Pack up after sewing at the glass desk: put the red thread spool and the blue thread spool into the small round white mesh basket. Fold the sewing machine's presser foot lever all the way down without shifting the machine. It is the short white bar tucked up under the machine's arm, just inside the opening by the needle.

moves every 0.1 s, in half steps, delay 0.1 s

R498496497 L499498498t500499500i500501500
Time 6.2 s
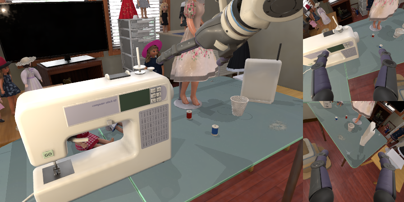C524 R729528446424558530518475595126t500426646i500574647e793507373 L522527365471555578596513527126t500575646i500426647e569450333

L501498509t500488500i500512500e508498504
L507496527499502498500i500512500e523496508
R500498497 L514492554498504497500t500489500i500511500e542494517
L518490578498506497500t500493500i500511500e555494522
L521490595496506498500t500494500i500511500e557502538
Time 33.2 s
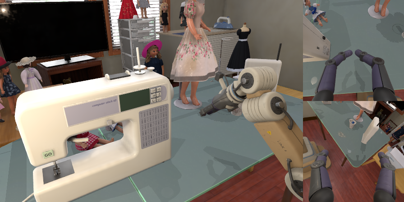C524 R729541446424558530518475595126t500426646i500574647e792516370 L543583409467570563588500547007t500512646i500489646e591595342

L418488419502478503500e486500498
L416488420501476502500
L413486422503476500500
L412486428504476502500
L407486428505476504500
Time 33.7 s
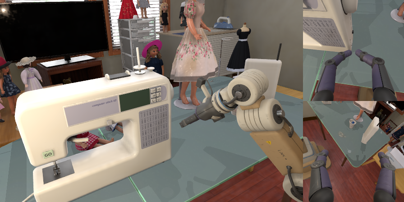C524 R729541446424558530518475595126t500426646i500574647e792516370 L523581389455568557578500562008t500513646i500488647e587594342

L405488432510484510500
L405488435517494517500
L404490438523502523500
L403494439526504526500
L404498448526504526500e423380599
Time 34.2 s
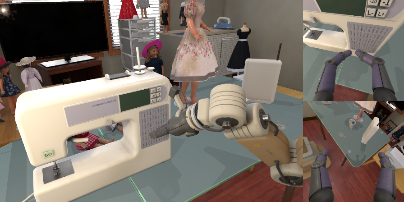C524 R729541446424558530518475595126t500426646i500574647e792516370 L499577373443556561573499569008t500513646i500488647e581587354

L403498454526504526500e394372568
L405496460525504524500e380380529
L412496467522504521500
L428494475520504518500
L448496483514504512500
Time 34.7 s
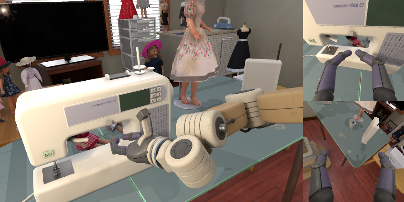C524 R729540446424558530518475595126t500426646i500574647e792516370 L475576362438526574576499565008t500513646i500488647e555557367

L471496491507502507500
hold
hold
hold
hold
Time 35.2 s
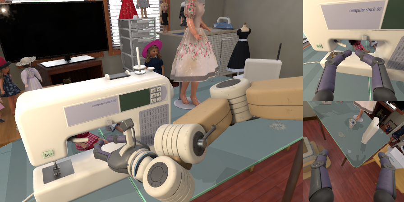C524 R729540446424558530518475595126t500426646i500574647e792516370 L468575360438517576578500563008t500513646i500488647e546551363

hold
hold
L500500497
hold
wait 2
L484498519
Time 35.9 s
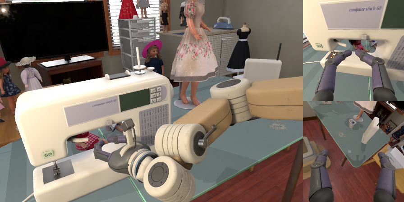C524 R729541446424558530518475595126t500426646i500574647e792516370 L468575360438517576577500563008t500513646i500488647e546551363

L467498536
L459496539
L462496529
L465496513
L468498500
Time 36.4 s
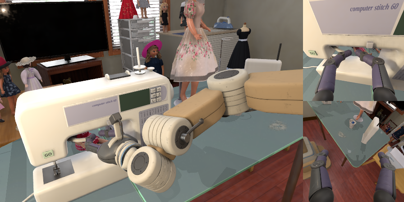C524 R729541446424558529518475595126t500426646i500574647e792516370 L460575368438517577578500563008t500513646i500488647e544545364

L475500493
L485506493
L491514494
L492520496
L495520496
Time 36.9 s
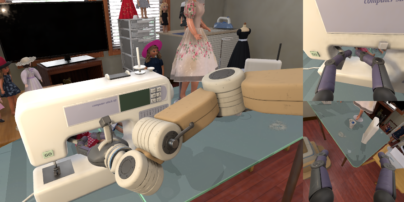C524 R729540446424558530518475595126t500426646i500574647e792516370 L455577367438517576578500563008t500513646i500488647e540544360

L498518497
L499510498
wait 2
Li500497501
L499502496
L506498484
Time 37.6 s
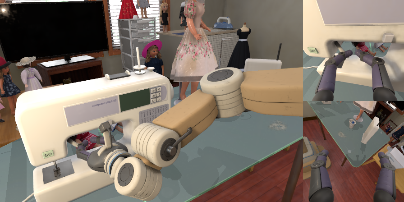C524 R729541446424558530518475595126t500426646i500574647e792516370 L454580367438517576578500563006t500513646i500490646e539544359

L514492471499500498500t500506500i500490502
L519486462495498496500t500518500i500475501
L525480463491498491500t500525500i500473500
L531476461485496486500t500519500i500481499
L534474458480494482500
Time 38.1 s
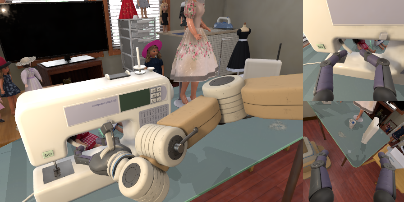C524 R729540446424558530518475595126t500426646i500574647e792516370 L458578361438522575577500564041t500529646i500471647e541549359

L536470457478494479500
L536470457478494479500
L535472460478494479500
L533476464480496482500
L525482470485496486500
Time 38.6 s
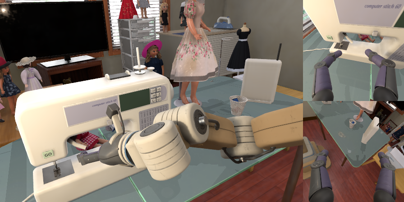C524 R729540446424558530518475595126t500426646i500574647e792516370 L467572351440547564573500568060t500538646i500462646e548572349

L517486478490498490500
L509492489494500495500
L504496495
hold
hold
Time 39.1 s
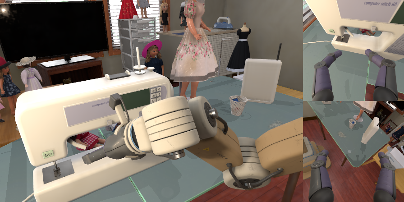C524 R729540446424558530518475595126t500426646i500574647e792516370 L471570346443558558572500570060t500538646i500462646e546578339

hold
hold
hold
hold
hold
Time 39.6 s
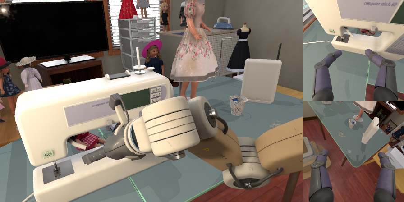C524 R729540446424558530518475595126t500426646i500574647e792516370 L471570346443558559572500570060t500538646i500462646e546578339

hold
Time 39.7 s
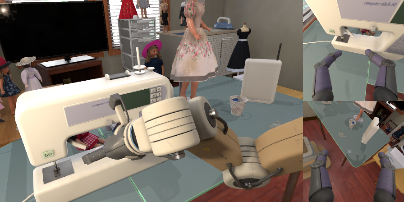C524 R729540446424558530518475595126t500426646i500574647e792516370 L471570346443558559572500570060t500538646i500462646e546578339

L500498497
done
